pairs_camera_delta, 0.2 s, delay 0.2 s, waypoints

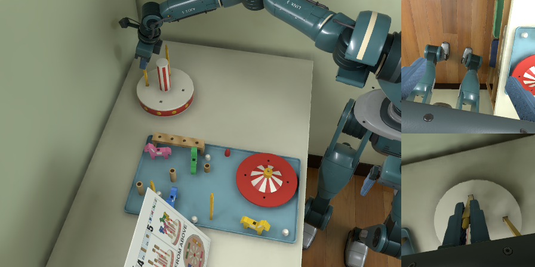R -189 -231 1322, -23 52 82, 18 -80 57, 7. L 425 146 885, 1 58 82, -91 -33 24, 110. Base. Camera 1870, -1 -58 -82

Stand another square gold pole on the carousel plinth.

R: position x=+0 y=+5 z=+7 grip=-7 | L: position x=+0 y=+0 z=+0 | base forward=+0 left=+0 turn_left=+0.0
